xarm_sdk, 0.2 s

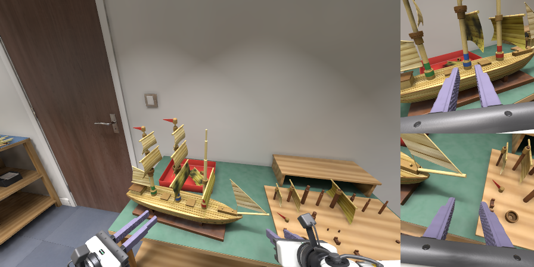R 447 -320 114, 74 -15 -66, -19 -98 0, 47. L 546 106 146, 75 -66 -9, -66 -75 0, 30. Base. Camera 161 -14 625, 91 -14 -40, -15 -99 0
right.set_servo_cartesian([446.8, -319.6, 113.5, 179.8, -48.7, -11.0])
right.set_gripper_position(315)
left.set_servo_cartesian([545.7, 106.0, 146.0, -178.3, -84.9, -43.1])
left.set_gripper_position(196)
base.move(0.0, 0.0, 0.0)

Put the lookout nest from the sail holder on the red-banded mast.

right.set_servo_cartesian([440.7, -368.5, 104.5, 179.3, -55.2, -8.6])
left.set_servo_cartesian([545.6, 106.1, 145.6, -178.4, -84.9, -42.9])
